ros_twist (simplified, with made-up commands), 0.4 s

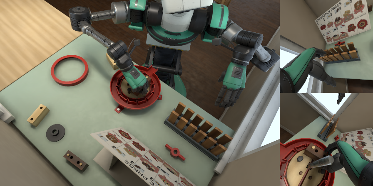R 511 -127 130, -2 0 -100, 49 87 -1, 27, tips 16 25 124, 24 67 125, 6 67 125, -10 43 55, -22 42 51. L 532 203 240, 0 -1 -100, -100 10 0, 96, tips 15 12 123, 21 -106 124, 4 -106 125, -13 -107 122, -28 -104 102. Base. Camera 975 -90 895, -50 -3 -87, -16 99 6

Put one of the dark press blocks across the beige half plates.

right_twist: {linear: {x: -0.002, y: -0.004, z: -0.033}, angular: {x: 0.03, y: 0.03, z: 0.01}}
right_gripper: {position: 0.013}
right_thumb: {thumb_x: 0.000, thumb_y: 0.000, thumb_z: 0.000}
right_index: {index_x: 0.000, index_y: 0.000, index_z: 0.000}
right_middle: {middle_x: 0.000, middle_y: 0.000, middle_z: 0.000}
right_ring: {ring_x: 0.000, ring_y: 0.000, ring_z: 0.000}
right_little: {little_x: 0.000, little_y: 0.000, little_z: 0.000}
left_twist: {linear: {x: 0.000, y: 0.000, z: 0.000}, angular: {x: 0.00, y: 0.00, z: 0.00}}
left_gripper: {position: 0.096}
left_thumb: {thumb_x: 0.000, thumb_y: 0.000, thumb_z: 0.000}
left_index: {index_x: 0.000, index_y: 0.000, index_z: 0.000}
left_middle: {middle_x: 0.000, middle_y: 0.000, middle_z: 0.000}
left_ring: {ring_x: 0.000, ring_y: 0.000, ring_z: 0.000}
left_little: {little_x: 0.000, little_y: 0.000, little_z: 0.000}
cmd_vel: {linear: {x: 0.000, y: 0.000}, angular: {z: 0.000}}
